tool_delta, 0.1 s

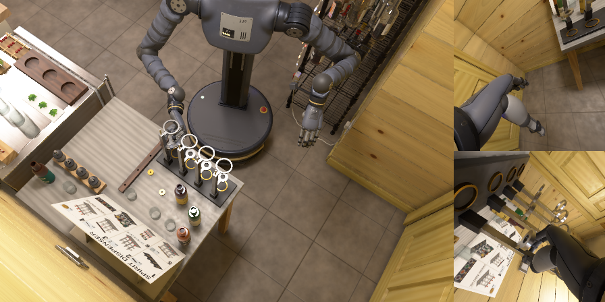R -176 1295 614, -58 1 -81, 81 -1 -58, 9, tips 15 34 124, 24 58 125, 6 58 125, -10 42 57, -20 38 54. L 365 1318 699, 0 100 0, 21 0 98, 96, tips 15 12 123, 21 -106 124, 4 -106 125, -13 -107 122, -28 -104 102. Base. Camera 1463, 4 91 42, 100 -4 0

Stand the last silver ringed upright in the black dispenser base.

R513500500500500501491t509552463i494470483m499473483r500500499l501500500 L500500500 B500500500
